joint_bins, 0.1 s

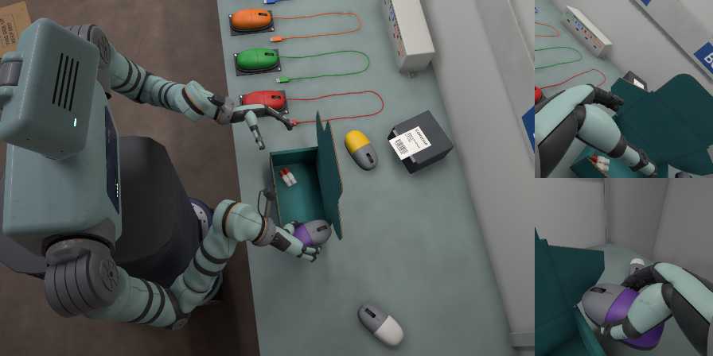R joints 22 11 -22 129 16 -122 136, 488 -164 124, 59 30 -75, 48 -88 2, 51, tips 13 8 104, 18 71 105, 4 71 105. L joints 14 19 -28 140 17 -81 146, 447 69 185, 55 -81 -18, -75 -58 30, 81, tips 13 10 103, 18 -89 104, 3 -89 105. Torso joints 232. Base. Camera 362 -393 1182, 5 34 -94, 99 -14 0

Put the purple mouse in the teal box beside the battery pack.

135 129 124 124 140 132 118 114 128 128 128 128 128 128 128 128 128 128 128 128 128 128 128 128 255 128 128 128 128 128 128 128 128 128 128 128 128 128
